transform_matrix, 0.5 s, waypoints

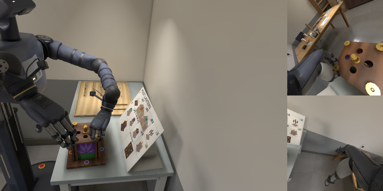R 399 -420 417, 0 0 -100, 97 -26 0, 96, tips 15 -12 123, 21 106 124, 4 106 125, -13 107 122, -28 104 102. L 454 -150 170, 0 0 -100, 39 92 0, 17, tips 17 -30 124, 24 -61 125, 6 -62 125, -10 -40 62, -21 -40 55. Base. Camera 615 -836 817, 5 87 -50, 99 1 11
right matrix: 0.259 0.966 0.002 0.399 0.966 -0.259 0.002 -0.420 0.003 0.002 -1.000 0.417; gripper: 0.096; thumb: 0.015 -0.012 0.123; index: 0.021 0.106 0.124; middle: 0.004 0.106 0.125; ring: -0.013 0.107 0.122; little: -0.028 0.104 0.102
left matrix: -0.919 0.394 -0.001 0.454 0.394 0.919 0.000 -0.150 0.001 0.000 -1.000 0.170; gripper: 0.017; thumb: 0.017 -0.030 0.124; index: 0.024 -0.061 0.125; middle: 0.006 -0.062 0.125; ring: -0.010 -0.040 0.062; little: -0.021 -0.040 0.055
base: 0.000 0.000 0.000

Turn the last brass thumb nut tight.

right matrix: 0.259 0.966 0.002 0.400 0.966 -0.259 0.002 -0.421 0.003 0.001 -1.000 0.417
left matrix: -0.598 0.801 -0.001 0.455 0.801 0.598 0.001 -0.150 0.001 -0.001 -1.000 0.170; gripper: 0.001; thumb: 0.016 -0.057 0.113; index: 0.021 -0.046 0.119; middle: 0.006 -0.048 0.118; ring: -0.009 -0.040 0.058; little: -0.021 -0.041 0.052
